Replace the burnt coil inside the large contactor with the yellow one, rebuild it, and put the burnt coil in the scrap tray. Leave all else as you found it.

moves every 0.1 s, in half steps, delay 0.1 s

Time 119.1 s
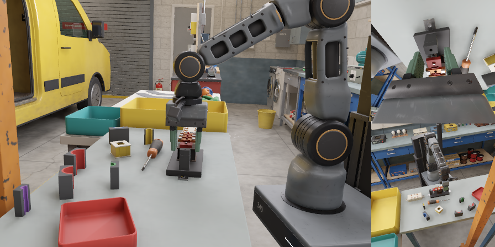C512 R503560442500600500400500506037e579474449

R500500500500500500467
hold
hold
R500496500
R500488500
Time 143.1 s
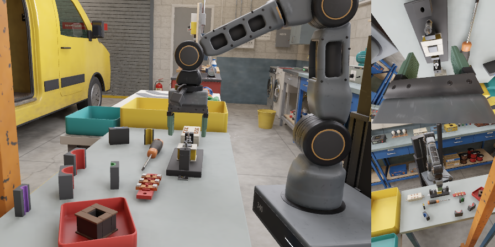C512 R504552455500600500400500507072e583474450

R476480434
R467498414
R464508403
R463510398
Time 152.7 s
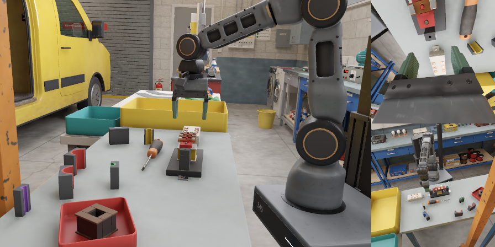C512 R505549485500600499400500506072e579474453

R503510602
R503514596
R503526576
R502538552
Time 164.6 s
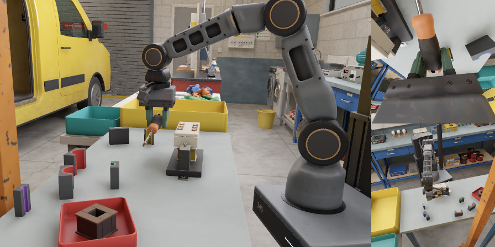C512 R482553484500599510400499509033e559479458

R519436566534498497500
R519444569537498497500
R520448568538500498500
R521450564540500497500
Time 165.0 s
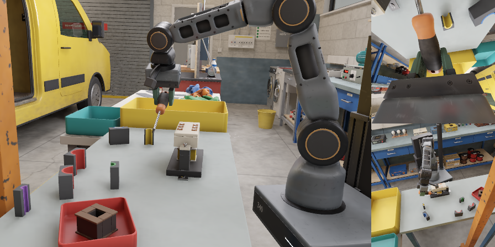C512 R487538499502593537400499508033e565477456

R520450559538498496500
R519454555537498497500
R520458551537498497500
R526464542537498497500
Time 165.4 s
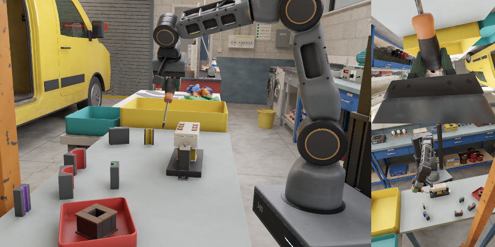C512 R491528511504579561400500507033e569476456

R537478525533498498500
R554498503527500498500
R559512486518500499500
R555520476513500499500
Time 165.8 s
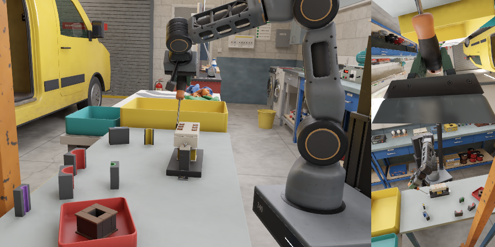C512 R500526514504566575400499506033e575475453

R539518472507500499500
R518512470
R504506473497500500500
R500500477489500500500
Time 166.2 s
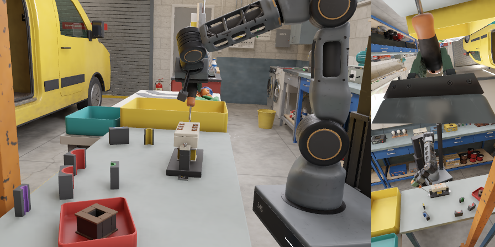C512 R506529507504563578400500506033e584474451

R500492477479500501500
R498490473469500500500
R497488466460500500500
R498488465458500503500
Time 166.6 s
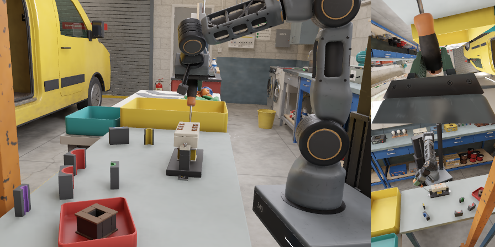C512 R506528503504573568400500506033e585474450

R498488465458500503500
R498488465459500502500
R496488465459500502500
R497490463458500503500
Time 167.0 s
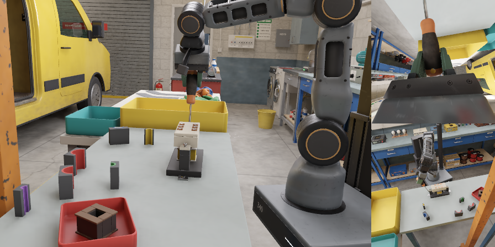C512 R506525495503590544400500506032e586474450

R498492462458500503500
R498492462458500503500
R497494463459500502500
R497494466462500502500
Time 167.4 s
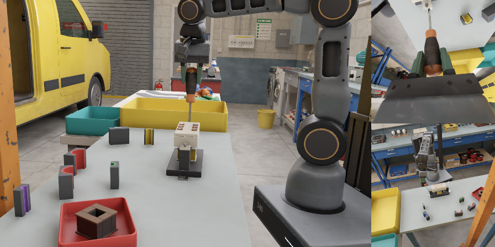C512 R505523488500599516400499506032e585474451

R497496469467500502500
R498496476473502502500
R500498483482502501500
R500500492490500501500
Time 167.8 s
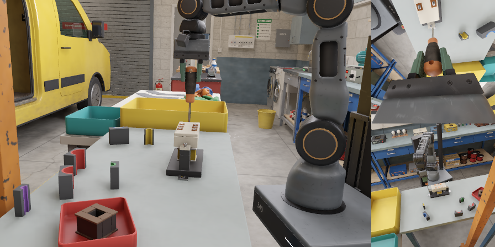C512 R505523482499600494400500507032e583474452

hold
R500500497
hold
R500496497500498500500
R500492494506494500500
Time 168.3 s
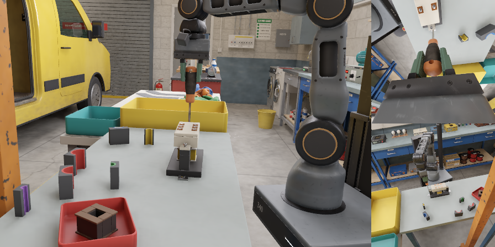C512 R505523482499600494400500506031e583474452

R500478494508486500500
R500458497508480500500
R500450497506478500500
R500458489503478500500
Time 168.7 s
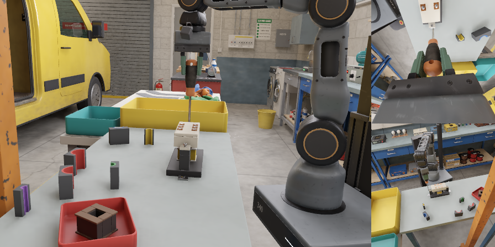C512 R505516480500600499400499495031e584474451

R499474482500480500500
R498490476500484500500
R499498482500466500500
R499500490500428500500
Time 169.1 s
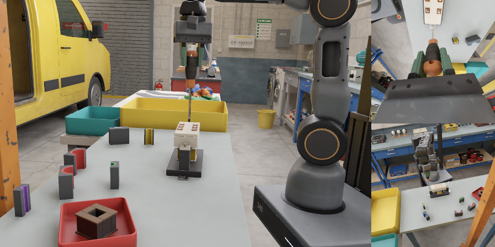C512 R505512476500600500402500480031e584474451

R500500497500402500500
R500500500499392501500
R500500500499416501500
R500500503500458500500
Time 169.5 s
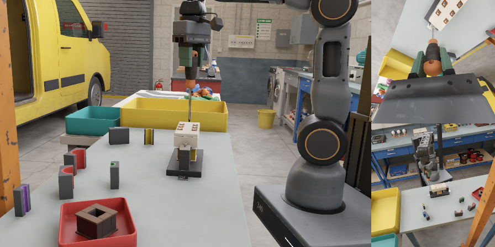C512 R505512476500600499437499422031e585474451

hold
hold
hold
R503506500501500501500
R504512501
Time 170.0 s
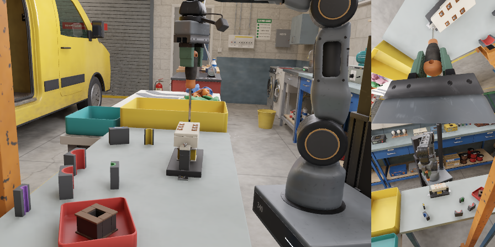C512 R505512476500600500446500416031e585474451

R503518500
R501520501
R500514500
hold
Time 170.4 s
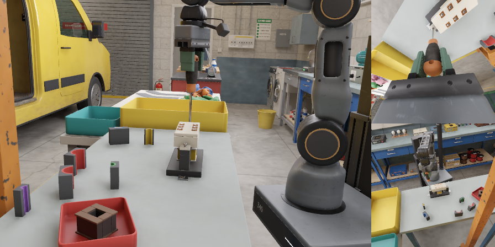C512 R505515476499600500445500417031e586474450

hold
R500510500500520500500
R500510500500546500500
R499510501500578500500
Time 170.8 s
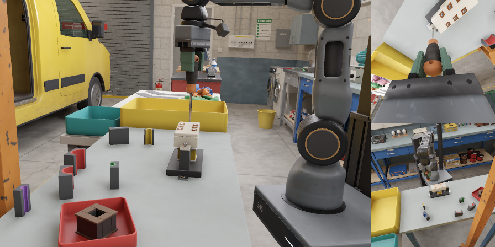C512 R505515476499600500441500420031e586474450

R497510500501600499500
R497510500501612499500
R497510500501614499500
R499510501500614500500
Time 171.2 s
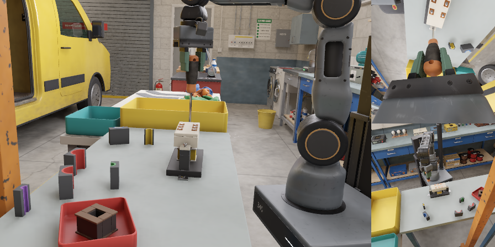C512 R505515476500600501404500473031e586474450

R500510500500614500500
R499510499501614499500
R497510500501614499500
R497510500501614499500
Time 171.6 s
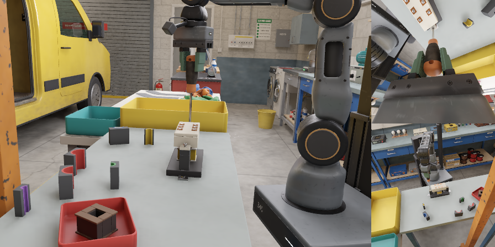C512 R505515476500600501415500553031e586474450

R499510501500614500500
R500510500501614499500
R500510500501614499500
R500510500501614499500
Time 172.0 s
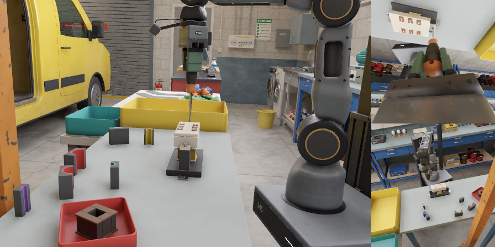C512 R505515476500600500481500598031e585474451

R499510501501614499500
R499510501500614497500
R499510501501614499500
R500510500501614499500
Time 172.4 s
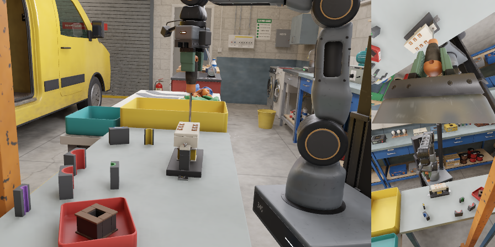C512 R505515476500600500559500581031e585474451

R500510500501614499500
R500510500500614497500
R500510500500614497500
R500510500499614499500
